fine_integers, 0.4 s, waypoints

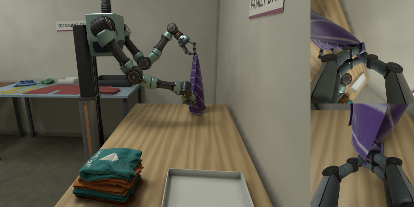R 586 -1 92, 19 76 -63, 98 -16 10, 0, tips 0 -3 142, 12 6 144, -12 6 145. L 620 108 431, 63 -38 -68, 60 -32 73, 0, tips 0 3 141, 12 -7 144, -12 -7 144. Base. Camera 447 -1613 565, -6 96 -28, 100 5 -3
58622,-79,9177,-18380,-16431,-9708,0,0,-324,14176,1152,555,14445,-1152,600,14475,61970,10829,43089,20491,12055,4936,0,0,310,14078,1152,-723,14433,-1151,-656,14432,0,0,0

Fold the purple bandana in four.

58034,-4567,12229,-19160,-17037,-10353,0,0,1271,13240,1152,-809,13800,-1151,-871,13759,61162,11784,43354,20373,12300,5267,0,0,-1066,13273,1151,625,13800,-1151,682,13739,-1,4,0
